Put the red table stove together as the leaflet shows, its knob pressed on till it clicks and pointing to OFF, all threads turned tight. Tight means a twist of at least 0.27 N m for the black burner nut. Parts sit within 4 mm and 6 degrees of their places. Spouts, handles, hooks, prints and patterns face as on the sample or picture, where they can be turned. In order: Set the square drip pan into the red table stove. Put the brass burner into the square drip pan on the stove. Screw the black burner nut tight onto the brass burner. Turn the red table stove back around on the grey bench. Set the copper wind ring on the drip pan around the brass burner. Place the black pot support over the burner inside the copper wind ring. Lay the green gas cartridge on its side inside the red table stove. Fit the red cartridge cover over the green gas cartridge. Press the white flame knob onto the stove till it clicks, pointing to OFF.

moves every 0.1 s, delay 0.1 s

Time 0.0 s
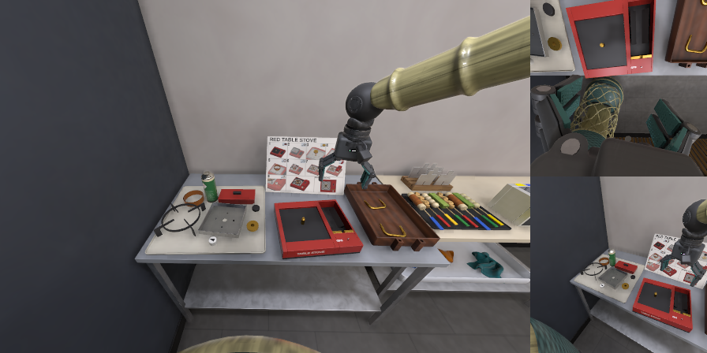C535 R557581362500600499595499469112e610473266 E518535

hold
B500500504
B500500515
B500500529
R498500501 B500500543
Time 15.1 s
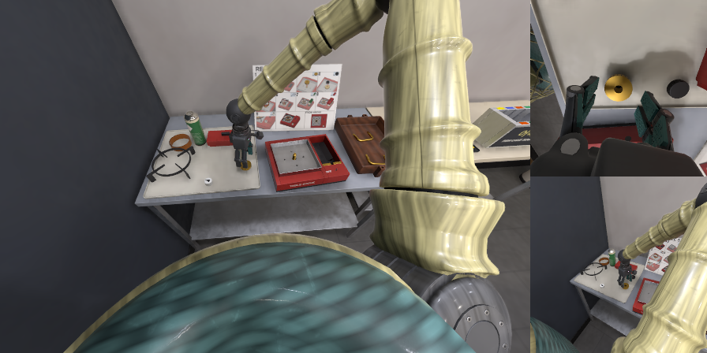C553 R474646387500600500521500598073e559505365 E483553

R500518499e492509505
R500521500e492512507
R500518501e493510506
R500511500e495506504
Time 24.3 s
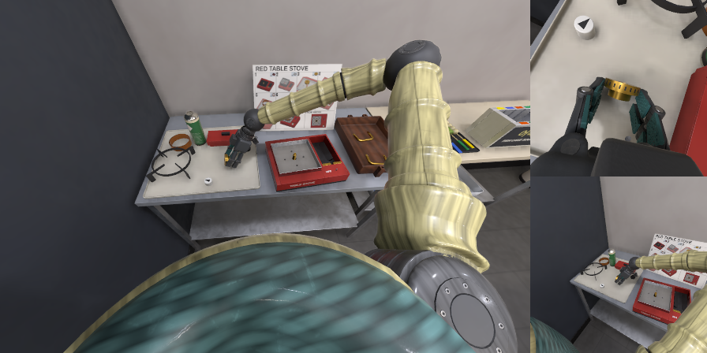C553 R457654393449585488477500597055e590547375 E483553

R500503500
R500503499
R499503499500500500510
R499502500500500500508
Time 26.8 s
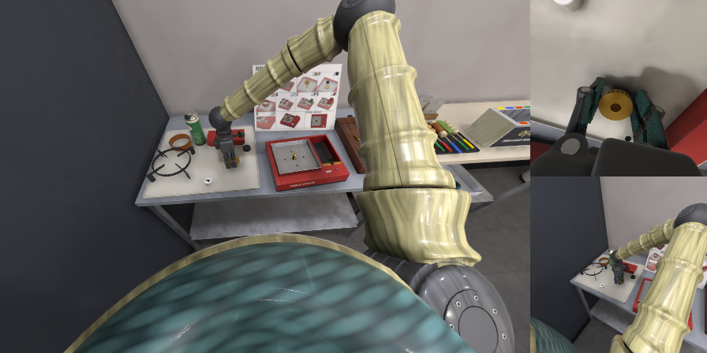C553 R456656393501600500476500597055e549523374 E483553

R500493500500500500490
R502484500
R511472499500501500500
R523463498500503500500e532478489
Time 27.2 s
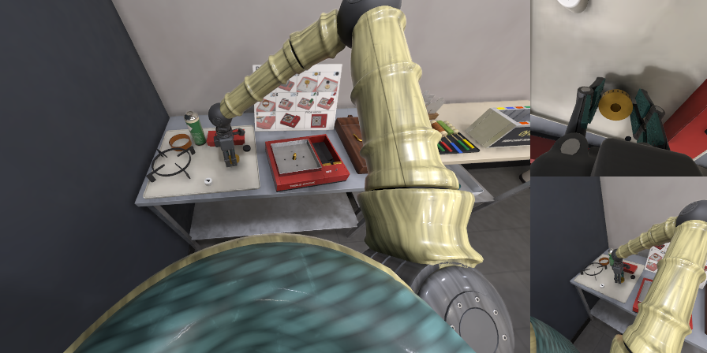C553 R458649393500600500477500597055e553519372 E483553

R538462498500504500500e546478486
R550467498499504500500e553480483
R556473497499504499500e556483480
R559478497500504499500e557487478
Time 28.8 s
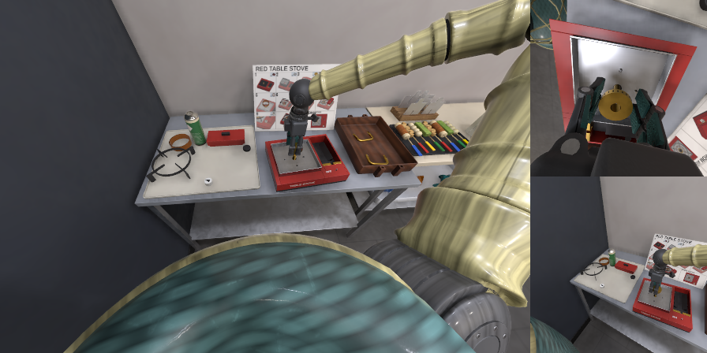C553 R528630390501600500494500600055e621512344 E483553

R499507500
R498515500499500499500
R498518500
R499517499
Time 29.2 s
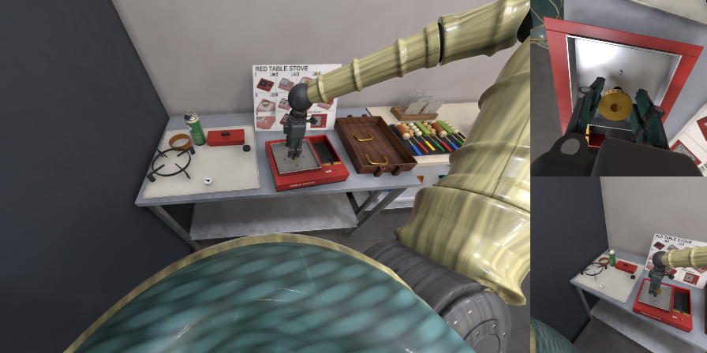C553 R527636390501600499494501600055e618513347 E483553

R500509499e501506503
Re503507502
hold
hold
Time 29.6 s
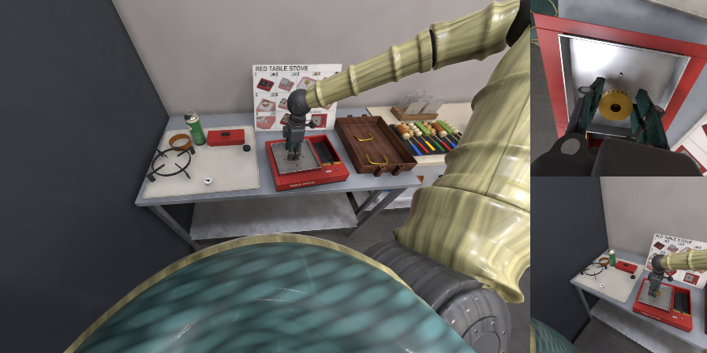C553 R527639390501600499494501600055e618515348 E483553

R500503499
R499508499
R499510500
R500508501500500500515
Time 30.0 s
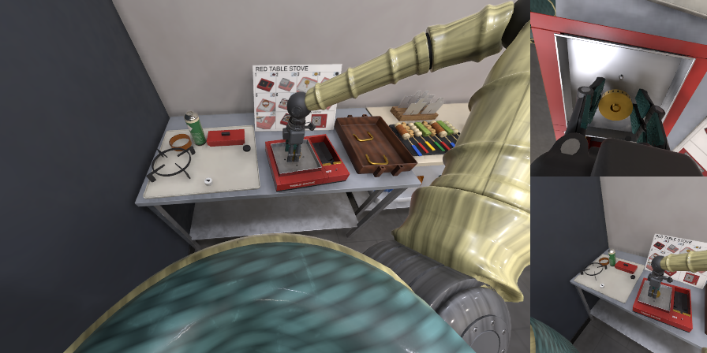C553 R527642390501600499494501600055e617516349 E483553

R500504500
hold
hold
hold
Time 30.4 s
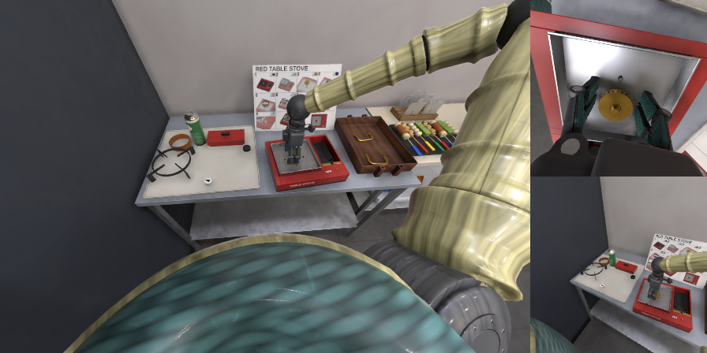C553 R527643390501600499494501600070e617516350 E483553

hold
R500492499
R499485499
R497478500500498500500
R495474502500495500489e504494493
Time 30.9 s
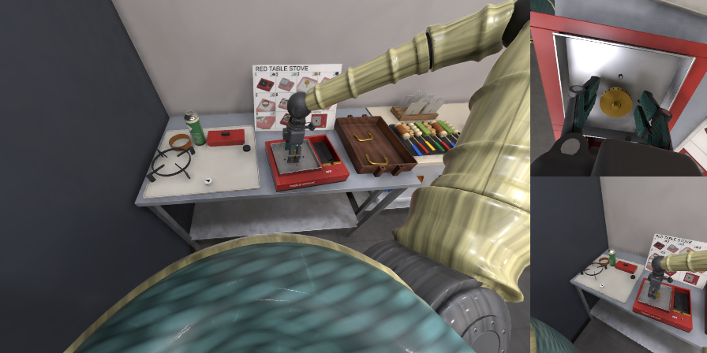C553 R527639390501600500493501600070e618514348 E483553

R489475506500489500500
R482479509500482500500
R473485514500474500500
R464491517500467500500e475504519
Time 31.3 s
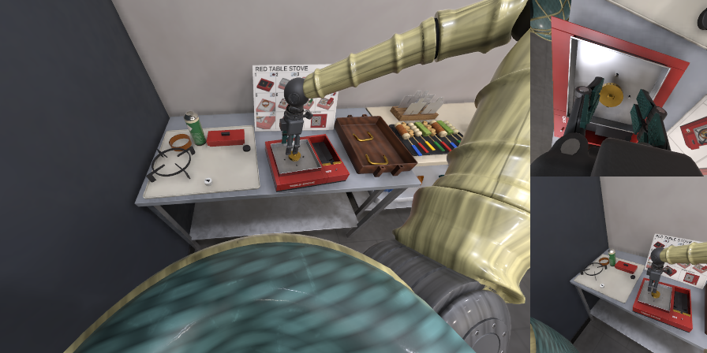C553 R521628394501600500472500596059e614512349 E483553

R458498520500462500500e469510525
R455503523500458500500e464512528
R454509524500456501500e462515528
R454513523500456501500e462519527
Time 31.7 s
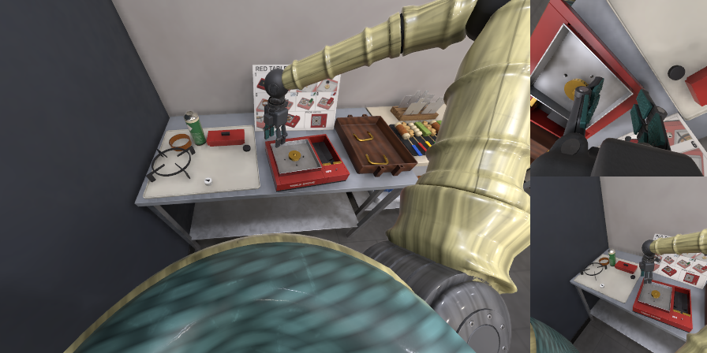C553 R500629404501600499417501556059e598517361 E483553

R455516523501457501500e463523526
R457519522501458501500e464524524
R463521519501462501500e467524520
R468520516501467501500e472522516
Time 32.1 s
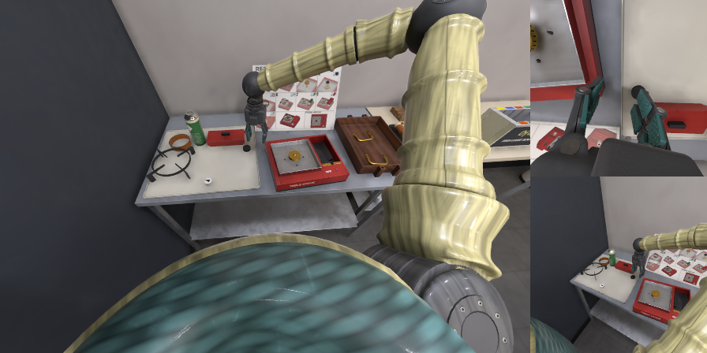C553 R483636412501600499400501503059e582527371 E483553

R475519513501476501500e477519513
R481519510501485501500e481516510
R487517507501492501500e487513507
R493514504501496500500e492509504
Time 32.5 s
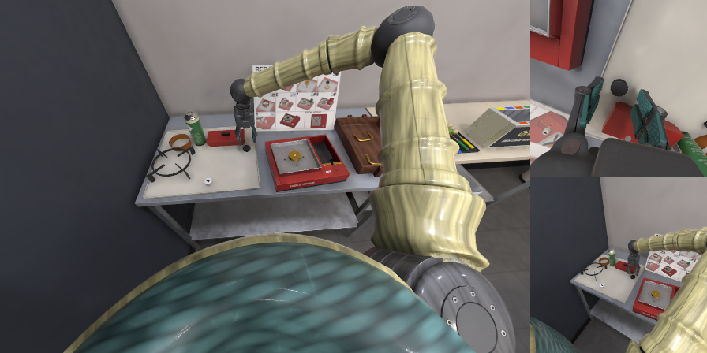C553 R473644417500600499404500471059e573534376 E483553

R498507501
hold
R500499500
hold
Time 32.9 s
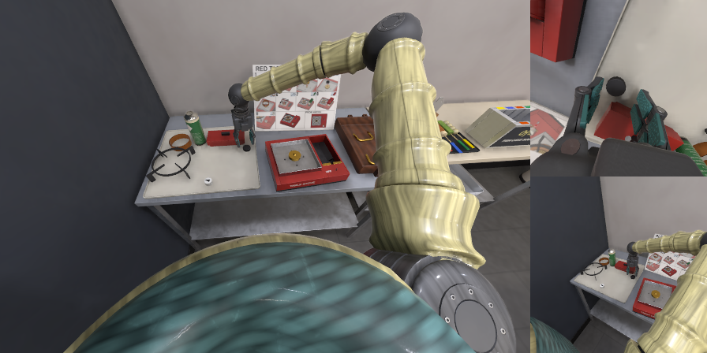C553 R472647418500600500405500469059e572535377 E483553

R500501500500501500491
R500503500500503500500
R500505500500506500500
R501508501500511500500
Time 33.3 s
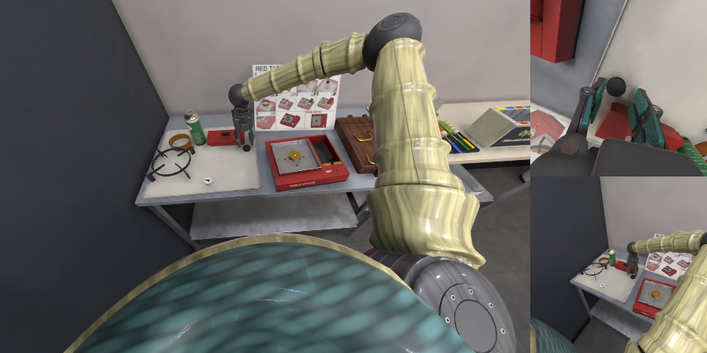C553 R472648418500600500403500474050e571535377 E483553

R501510502500513500500
R501513501500509500500
R500515500500504500500
R499513500e499509503
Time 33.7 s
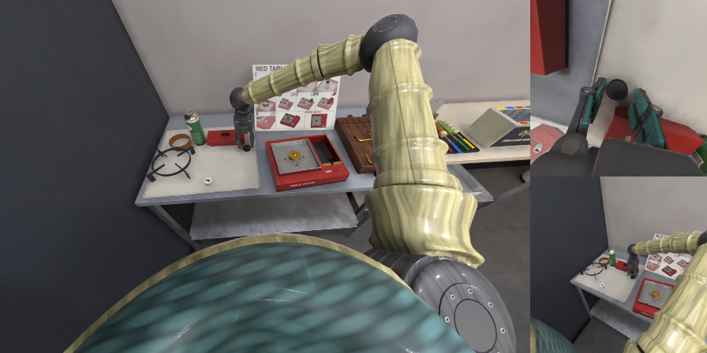C553 R472653419500600500401500487050e569537378 E483553

R499509500
R500505499
hold
hold
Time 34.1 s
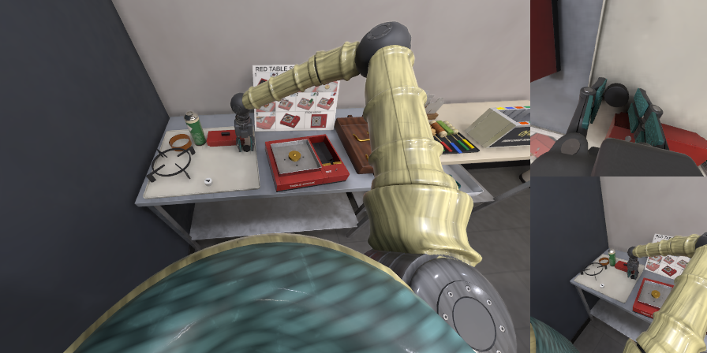C553 R472657419500600500401500487050e569539378 E483553

R500499500501500500483
hold
R500499500500500500500
hold
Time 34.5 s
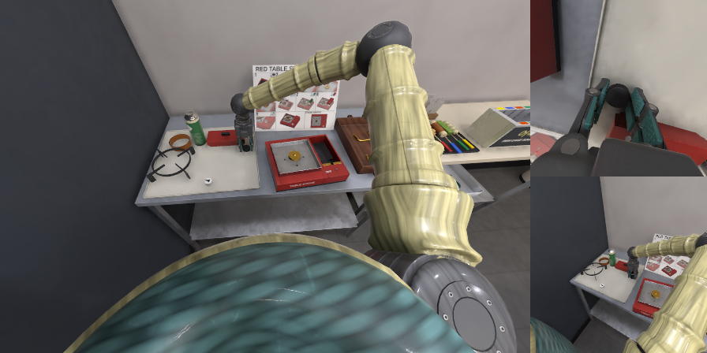C553 R472657419500600500401500487037e569539378 E483553

hold
R500500499500500500494
hold
hold
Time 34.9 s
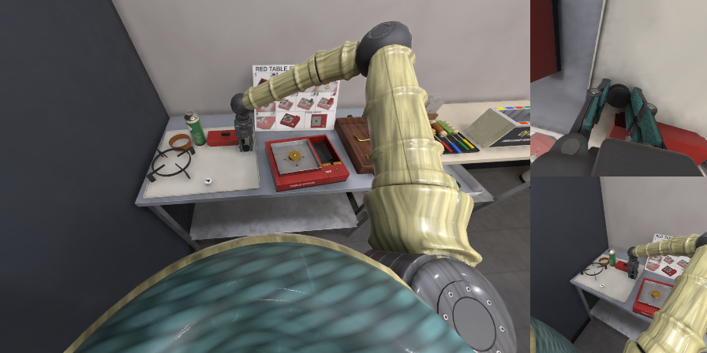C553 R472657419500600500401500487037e569539378 E483553

hold
R500493500
R501484499500499500500
R506473496500496500500
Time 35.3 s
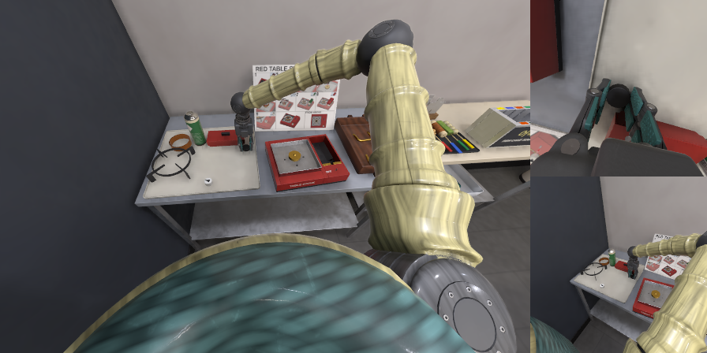C553 R472654418500600500401500487037e570537377 E483553

R515466492500493500500e524484490
R527463487500487500500e538484486
R538465482499482500500e547485482
R546468478499479500500e554487478
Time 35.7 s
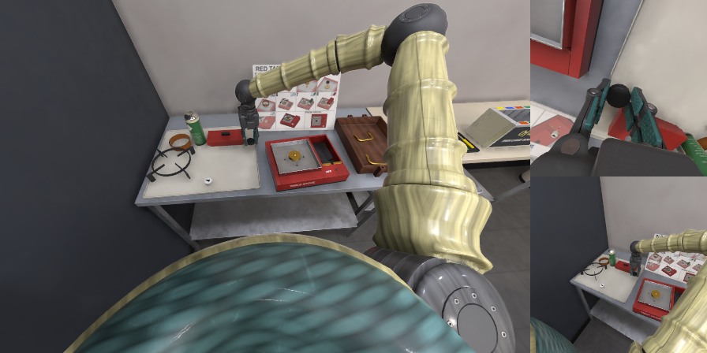C553 R484638413499600501405500468037e586529371 E483553

R551473475500478499500e558492475
R553478474500478499500e559497472
R554482473499478499500e560502469
R554487474499479499500
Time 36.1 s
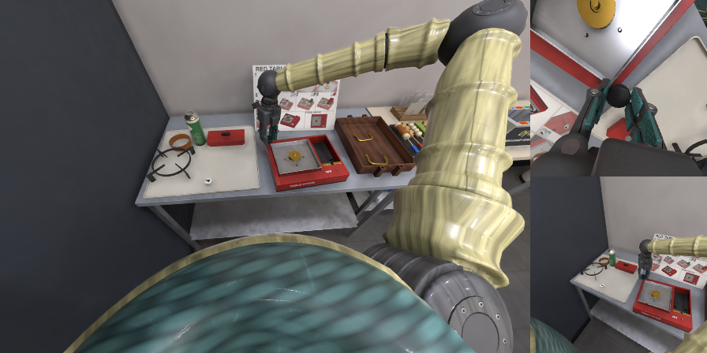C553 R506628402499600501421500439037e612528359 E483553

R552491475499480499500
R546496477499484499500
R538501481499489499500
R525506488500494499500
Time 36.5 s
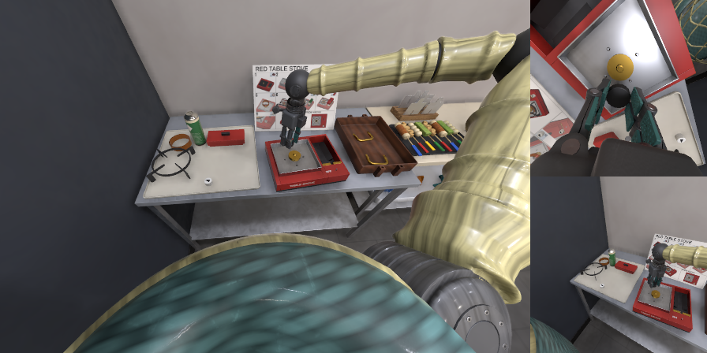C553 R527625393499600501438500422037e633532346 E483553

R515509493e513511492
R506506496
hold
hold
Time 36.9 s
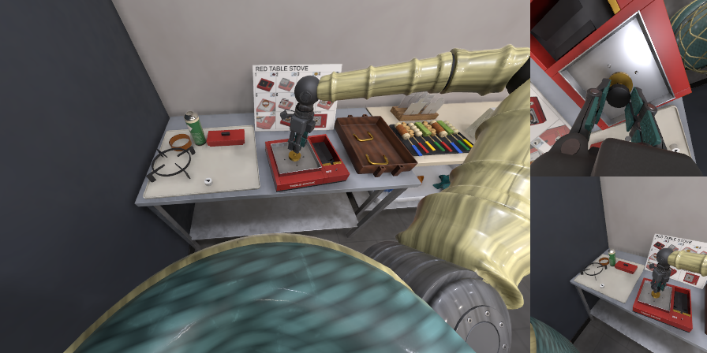C553 R531628391499600501439500421037e636535343 E483553

R499500500
R500501500
R500505499499499500500
R499510499
R498515499
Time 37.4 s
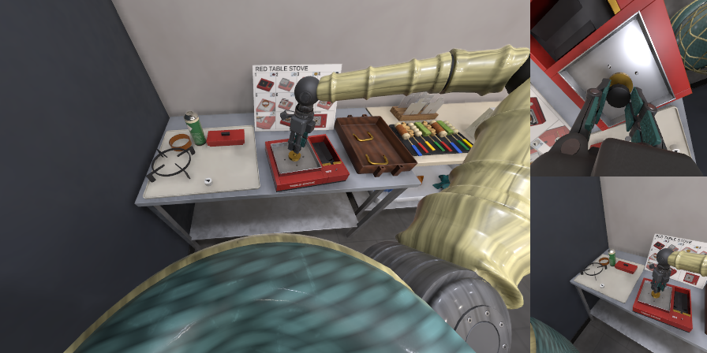C553 R531630391499600500440499420037e636536344 E483553

R498517499
R499514499
R500509499500503500500
R500504499500521500500e500503501
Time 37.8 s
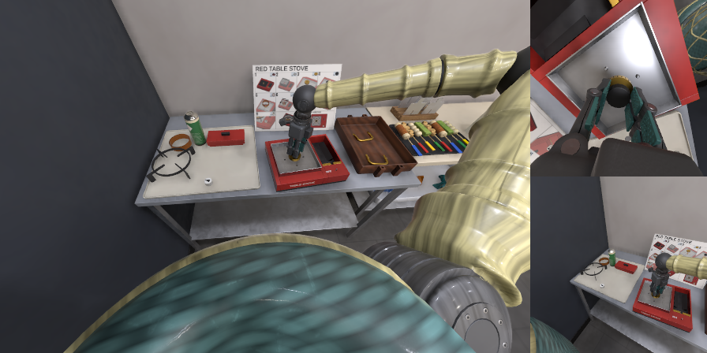C553 R530636391499600499439499421037e635537346 E483553

R500502499500540500500
R500502499500549500500
R500501499499551500500e499497500
R499501499499551500500
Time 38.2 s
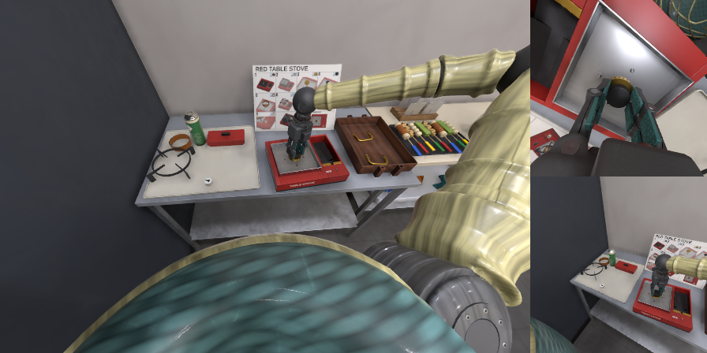C553 R530637391500600500405500468037e634536346 E483553

R499501499499551500500e499497500
R499501499499551501500
R499501498499551501500e498498500
R498501498500551501500
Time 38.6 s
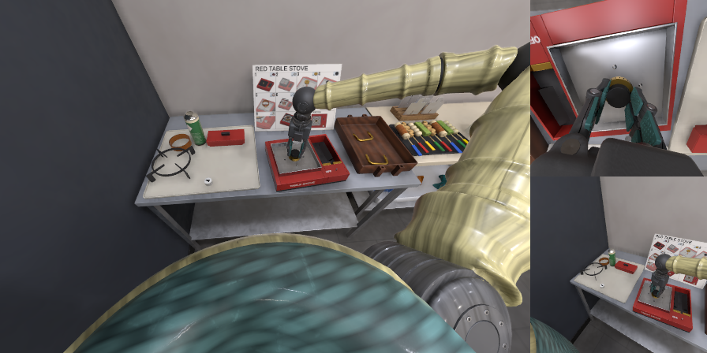C553 R530636391500600500410500543037e633534346 E483553

R498501498500551501500e498496500
R498501499499551501500
R498501499499551501500e498496500
R498501499500551501500
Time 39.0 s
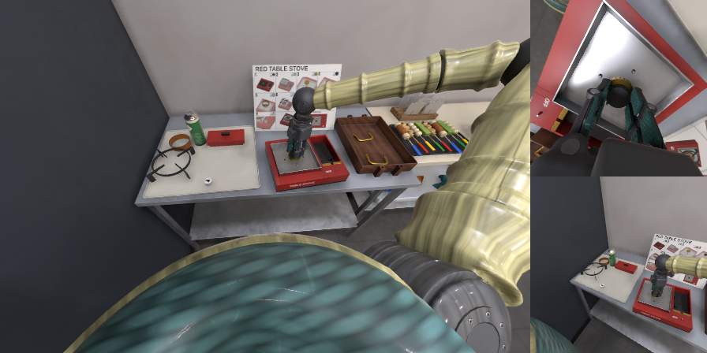C553 R530637391500600500465500594037e632531346 E483553

R497501499499551501500e497496501
R497501499499551501500
R498501500499551501500e497495500
R498501500499551501500
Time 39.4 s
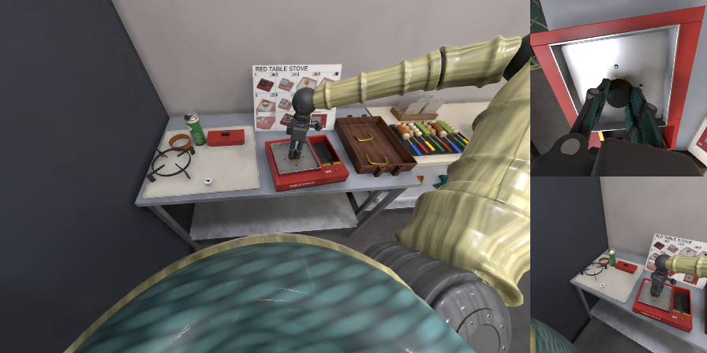C553 R530637390500600500540500592037e630528346 E483553

R498501500499551501500e497495500
R498501500499551501500
R498501501499551501500e496495501
R498500501499551501500
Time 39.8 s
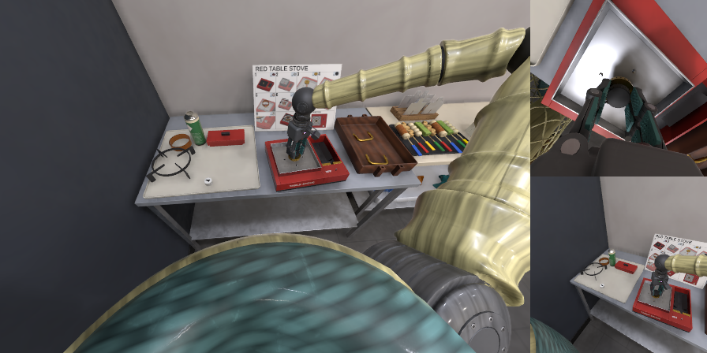C553 R530637391501600500596499529037e628525346 E483553

R498500501499551502500e497494499
R499500501500551502500e497495499
R499500501500551502500
R499500501500551502500e498493498
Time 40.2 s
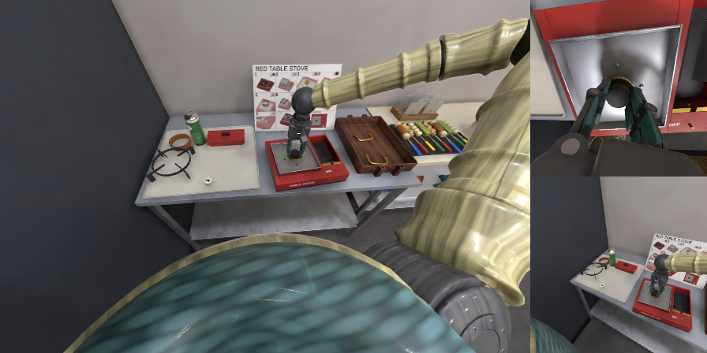C553 R530637391501600500593499462037e625520346 E483553

R499500501500551501500
R499500501500550501500e495491499
R499500501500551501500e495492499
R500500501500551501500e495490498
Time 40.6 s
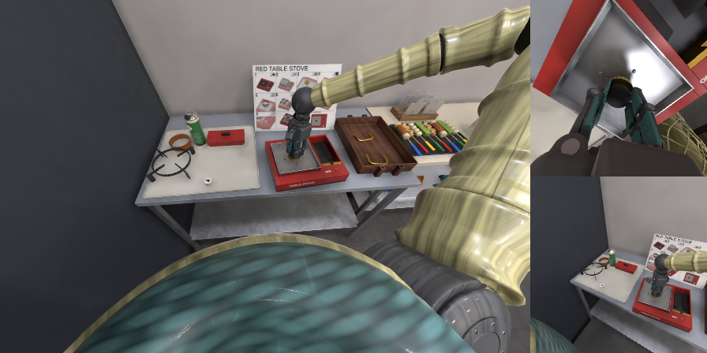C553 R530637391500600499541499409037e623517346 E483553

R500500501500546501515
R500500500501528500500e496493499
R500500500501510500500
hold
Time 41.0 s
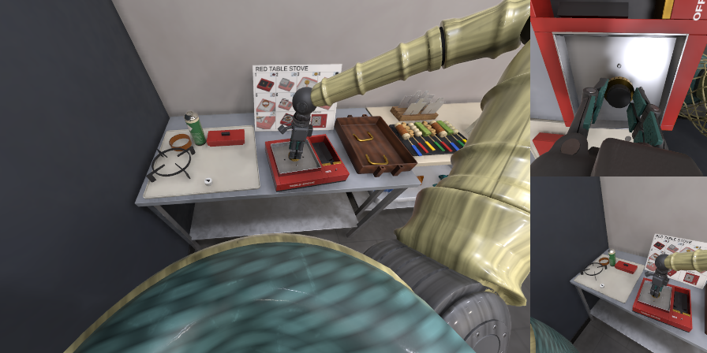C553 R530637391500600500488500401052e621514345 E483553

hold
hold
hold
R499500500500496500500
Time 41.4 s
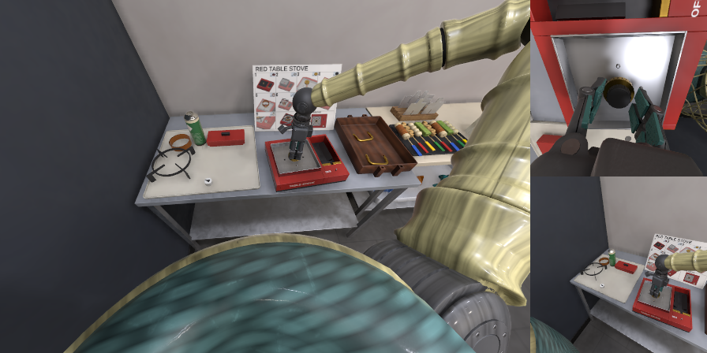C553 R530637391499600500488500401052e621514345 E483553

R499500500500478500500
R500499500500458500500e508511500
R500499499500450500500e511515500
R500500499501448500500e509513500
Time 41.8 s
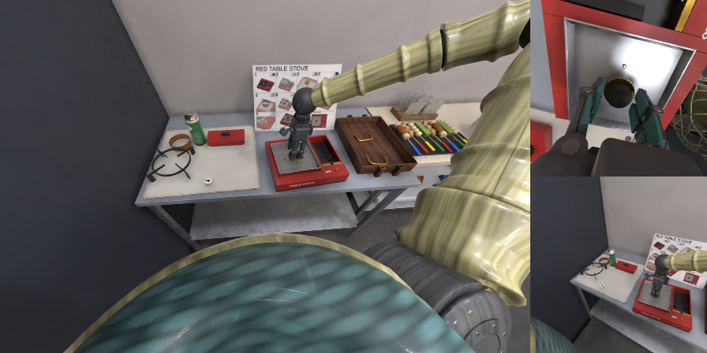C553 R530637391499600500531500405052e624517345 E483553

R499500500501448500500e507512501
R499499500501448499500e509516501
R500499499500449499500e511519501
R500500499500450500500
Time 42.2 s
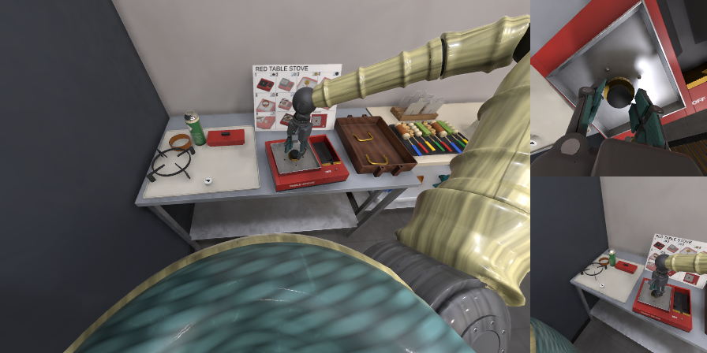C553 R530636391500600500589500455052e628524346 E483553

R500500500501450500500e505510500
R499500500501450500500
R499499499500451500500e503508501
R500499500500451500500
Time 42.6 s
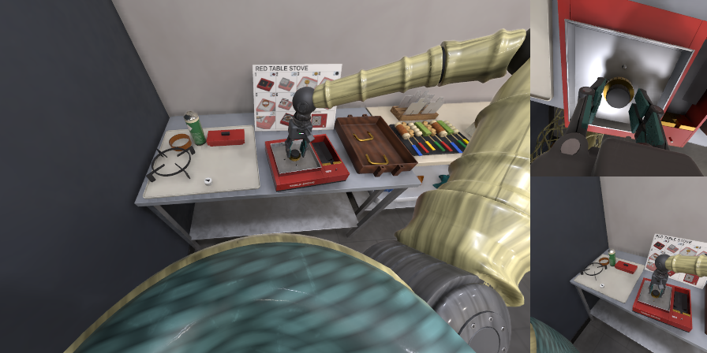C553 R530637391499600500592501538052e630528346 E483553

R500500500501451500500e504508500
R499500499501451500500
R499500499500450499500e503507501
R499499500500450499500
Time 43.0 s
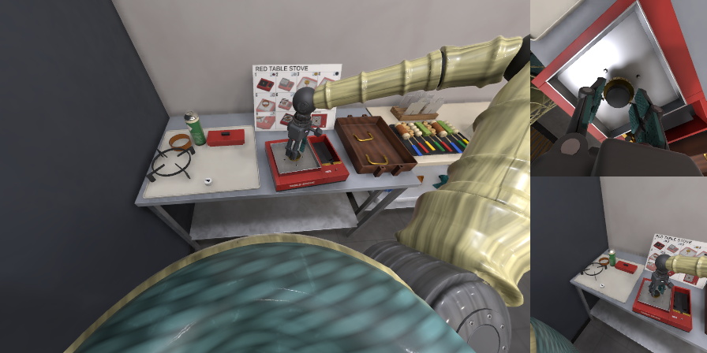C553 R530637390499600500550501587052e631531346 E483553

R500499500501450500500
R500499500501451500500e504506499
R500500499500451500500
R499500500500450500500e502507501
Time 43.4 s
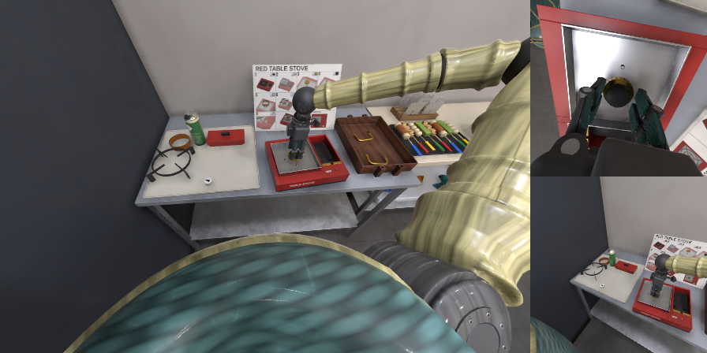C553 R530636391500600500476500597052e633533346 E483553

R499500500500450500500
R500499499501451500500e502505500
R500499499501451500500
R500500499500451500500e502506500
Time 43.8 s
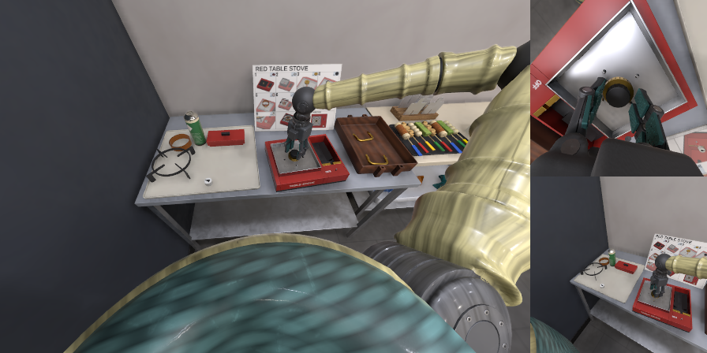C553 R530637390500600500416500554052e634535346 E483553

R499500500500450499500
R499499500501450500500e502505500
R499498500501451500500
R500500499500451500500e502505500
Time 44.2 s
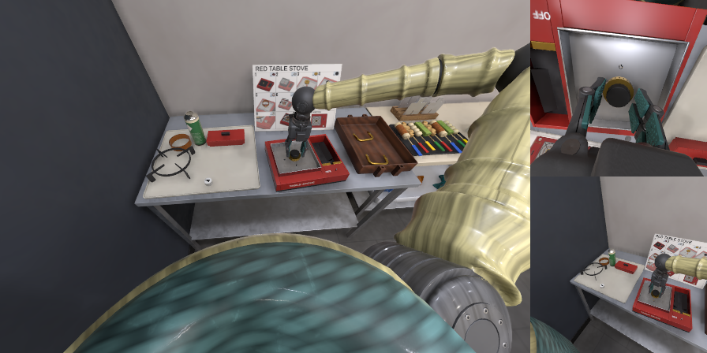C553 R530636390500600500402500481052e634537346 E483553

R499500500500450500500
R500500500500450500500e501505500
R500499499500462500481
R500500499500482500500
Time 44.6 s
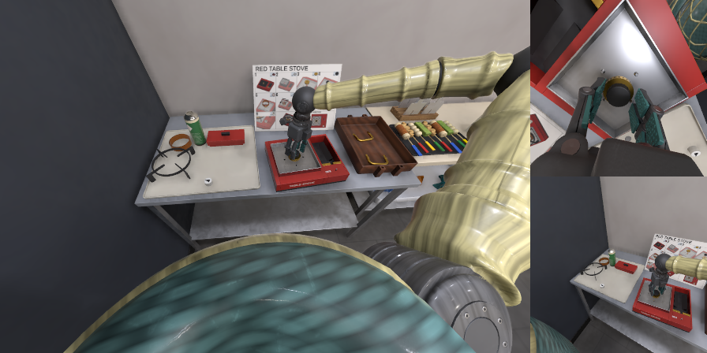C553 R530636390500600500440500420052e635538346 E483553

R499499500
hold
hold
R499500500500501500494
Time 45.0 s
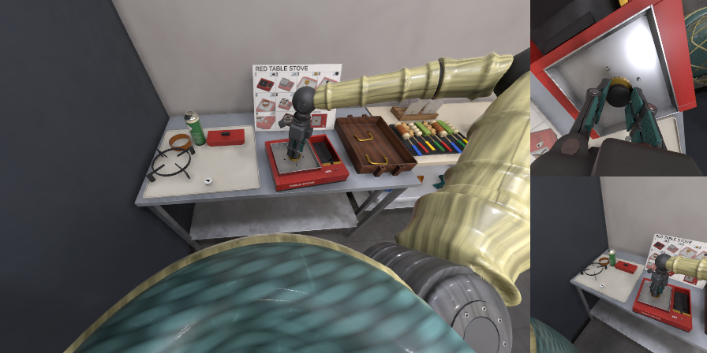C553 R530636390500600500448499415038e635538346 E483553

R499500500500512500500
R499500500500532500500e500499500
R499500500500546500500
R499500500500550500500e499497500
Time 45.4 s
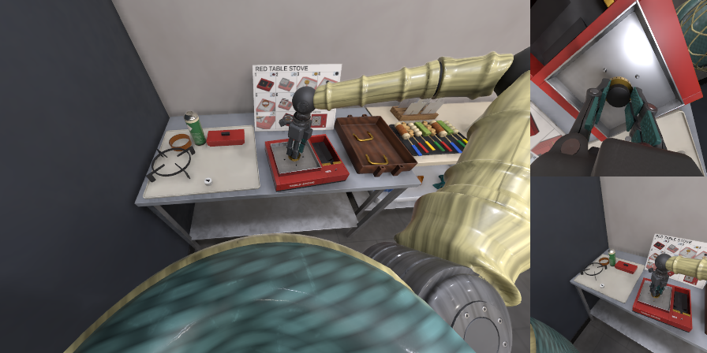C553 R530636390500600500424500436037e635538346 E483553

R499500500500551500500
R499500500500551500500e499496500
R499500500500550500500
R499500500499550500500e498498501
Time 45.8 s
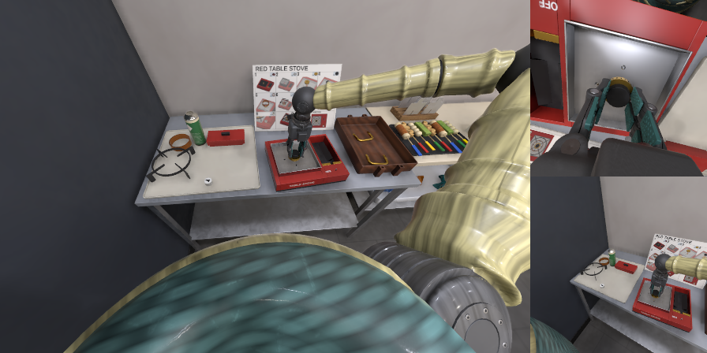C553 R530636390500600500400500507037e634536346 E483553

R499500500499551500500
R499500500500551500500
R499500499500550500500e498495500
R499500499500550500500
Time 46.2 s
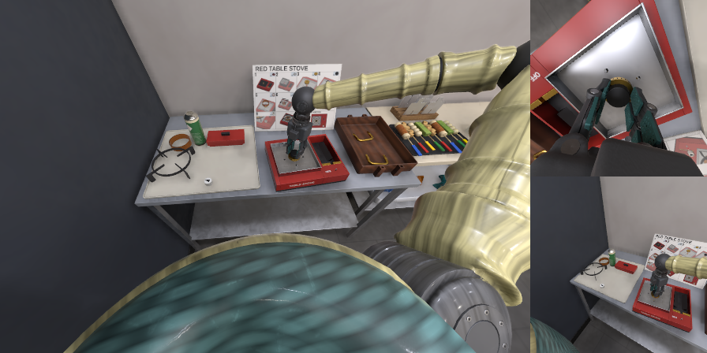C553 R530636390500600500441500581037e633534346 E483553

R499500499500550500500e498496500
R499500499500550500500
R499500499500550501500e498496500
R499500499500551501500
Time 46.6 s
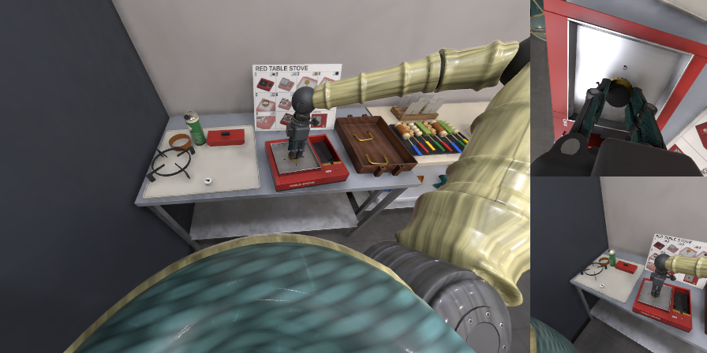C553 R530636390500600500504500600037e632531346 E483553

R499500499500551501500e497496500
R499500499499550500500
R499500499499550501500e497495500
R498499499499550501500e498496500
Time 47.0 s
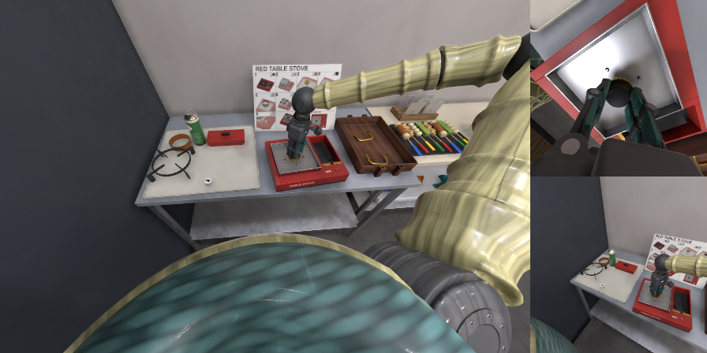C553 R530637390500600500573500569037e630528346 E483553

R498499499499550501500
R498499499500551501500e498495499
R498499499500551501500
R499499499500550501500e497494499
